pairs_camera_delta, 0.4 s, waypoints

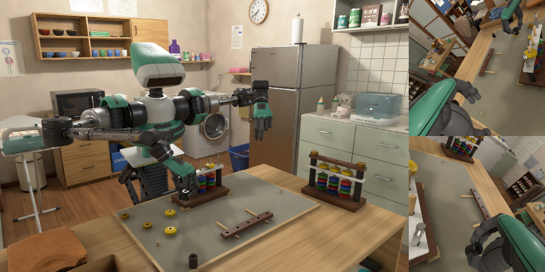R -64 191 979, 2 96 27, 97 4 -23, 17, tips 16 31 124, 23 62 125, 6 64 125, -10 40 62, -21 40 56. L 224 -5 1214, 2 96 27, 7 -27 96, 54, tips 15 -12 125, 23 -81 126, 6 -81 126, -10 -40 66, -21 -39 59. Base. Camera 557, -2 -96 -27

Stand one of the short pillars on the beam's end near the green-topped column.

R: position x=-12 y=-98 z=+23 rotation rx=+0.2 ry=+9.1 rz=+2.6 grip=-16 thumb thumb_x=+0 thumb_y=+13 thumb_z=-4 index index_x=-1 index_y=-5 index_z=-2 middle middle_x=+0 middle_y=-7 middle_z=-3 ring ring_x=+0 ring_y=+0 ring_z=-4 little little_x=+0 little_y=+1 little_z=-3 | L: position x=+0 y=+0 z=+0 grip=-1 thumb thumb_x=+0 thumb_y=+0 thumb_z=+0 index index_x=+0 index_y=+0 index_z=+0 middle middle_x=+0 middle_y=+0 middle_z=+0 ring ring_x=+0 ring_y=+0 ring_z=+0 little little_x=+0 little_y=+0 little_z=+0
